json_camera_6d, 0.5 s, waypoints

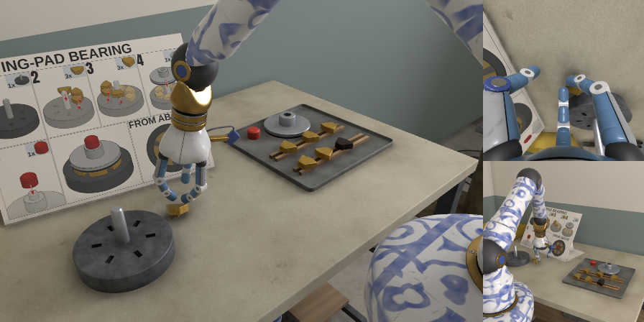R -116 60 751, -17 83 53, -9 53 -85, 34, tips 0 -49 146, 11 6 146, -11 7 147. Base. Camera 479, -3 -85 -53
{"arm": {"position": [-0.116, 0.060, 0.751], "rotation": [0.981, 0.194, 0.020, -0.087, 0.527, -0.845], "gripper": 0.034, "thumb": [0.000, -0.049, 0.146], "index": [0.011, 0.006, 0.146], "middle": [-0.011, 0.007, 0.147]}, "base": [0.000, 0.000, 0.000]}

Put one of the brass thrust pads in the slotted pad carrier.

{"arm": {"position": [-0.119, 0.073, 0.723], "rotation": [0.981, 0.194, 0.019, -0.087, 0.526, -0.846], "gripper": 0.034, "thumb": [0.000, -0.049, 0.146], "index": [0.012, 0.006, 0.147], "middle": [-0.011, 0.007, 0.147]}, "base": [0.000, 0.000, 0.000]}
